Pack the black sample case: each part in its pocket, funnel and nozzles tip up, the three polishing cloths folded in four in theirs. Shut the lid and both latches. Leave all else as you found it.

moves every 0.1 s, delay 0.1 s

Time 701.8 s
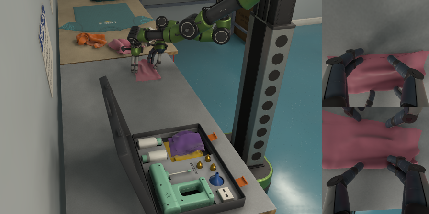C535 R486717679465594495464491593054t500464646i512535647m488535647e584672683 L460720671491600497503503600055t500537646i512465647m488465647e536636614

R500509498 L501504499
R500508498 L502503498
R501506499 L502503498
hold
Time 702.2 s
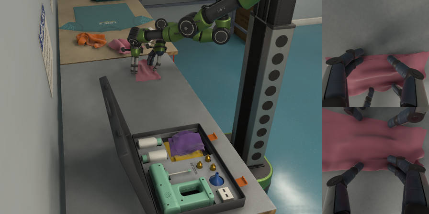C535 R485720678465593495463491593053t500465645i512535647m488535647e583672684 L460721671491600498503503600054t500536646i512465647m488465647e534635615

L502503498499500500500t500499500
Lt500499499
Rt500498501 Lm500500499
hold
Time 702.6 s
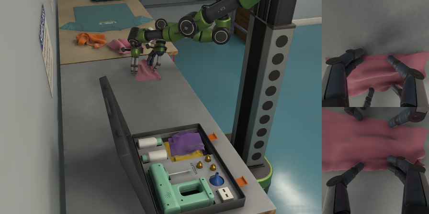C535 R485720678465593494463492593053t500465645i512535647m488535647e583672684 L460721671491600498503503600054t500537645i512465647m488465647e534634615

R501504499501500500500t500497501
Rt500503501i500496500m500495500 Lt500496500i500505499m500504500
Rt500504501i500495500 Lt500495501
Rt500504500i500495500m500495499 Li500505500
Rt500505500i500495500m500494500 Li500505500m500504500
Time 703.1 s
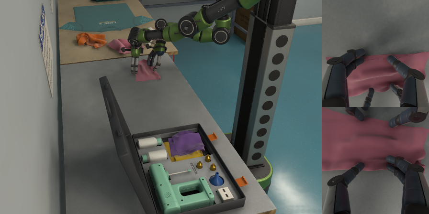C535 R485720678465593493463493593049t500466646i512532647m488533647e583672684 L460721672491600498503503600051t500536645i512469646m488467646e534634615

Rt500505500i500495500 Lt500495500m500505500
R500504501i500495500m500495500 Li500505500
Ri500495500m500494500 Lt500495500i500505500m500504500
Ri500495500 Li500505500m500504500
